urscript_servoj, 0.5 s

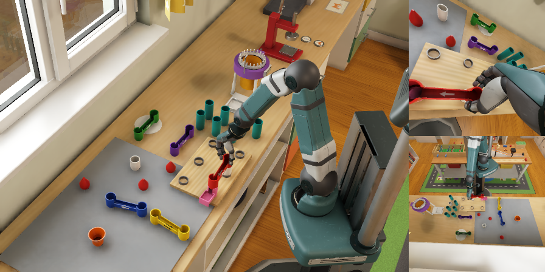R joints 56 18 134 9 10, 291 -305 105, -9 31 -95, 41 -85 -32, 41, tips 15 17 124, 21 73 125, 4 73 125. Torso joints 582. Base. Camera 586 1062 1573, -11 -71 -70, -99 10 5
servoj([0.9763, 0.3194, 2.3475, 0.1508, 0.1725])
rq_move(146)
set_thumb([0.015, 0.017, 0.124])
set_index([0.021, 0.073, 0.125])
set_middle([0.004, 0.073, 0.125])
set_torso([0.582])
set_base([0.000, 0.000, 0.0000])

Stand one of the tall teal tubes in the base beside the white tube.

servoj([0.9778, 0.3145, 2.3520, 0.1513, 0.1711])
rq_move(79)
set_thumb([0.015, 0.006, 0.124])
set_index([0.021, 0.088, 0.125])
set_middle([0.004, 0.087, 0.125])
set_base([0.000, 0.000, 0.0001])
